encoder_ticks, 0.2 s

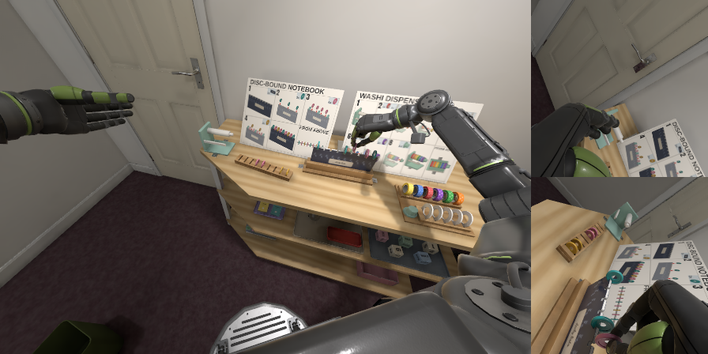R joints 50 69 -32 73 103 -71 -65, 534 -468 157, 28 -3 -96, 57 81 14, 0, tips 15 40 124, 16 54 125, 7 45 63, -10 43 56, -22 42 51. L joints 58 52 -23 119 65 -71 120, 522 170 389, 39 -90 -20, -83 -44 34, 96, tips 15 12 123, 21 -106 124, 4 -106 125, -13 -107 122, -28 -104 102. Torso joints 356. Base. Camera 100 -20 545, 67 -16 -73, -24 -97 0
2621,2828,1682,2879,3225,1245,1305,0,15,40,124,16,54,125,7,45,63,-10,43,56,-22,42,51,2712,2636,1791,3405,2788,1240,3409,96,15,12,123,21,-106,124,4,-106,125,-13,-107,122,-28,-104,102,356,0,0,2048

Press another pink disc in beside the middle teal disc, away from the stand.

2622,2828,1681,2881,3223,1245,1308,0,18,64,113,20,31,113,7,45,63,-10,43,56,-21,41,51,2712,2636,1791,3406,2789,1240,3409,96,15,12,123,21,-106,124,4,-106,125,-13,-107,122,-28,-104,102,356,0,0,2048
